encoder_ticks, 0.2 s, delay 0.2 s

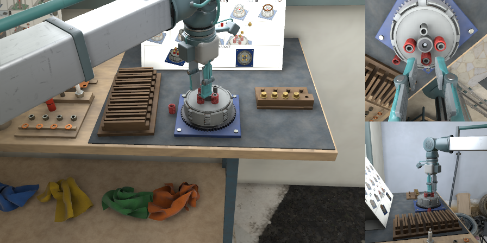R joints 39 90 155 156 0 -91 7, 644 -489 104, 0 0 -100, -73 -68 0, 28. Torso joints 640. Base. Camera -12 -528 581, 74 10 -66, 9 -99 -5
2497,3075,155,156,2049,1017,2132,28,640,0,0,2048

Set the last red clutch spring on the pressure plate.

2476,3085,149,150,2047,1006,2368,31,640,0,0,2048
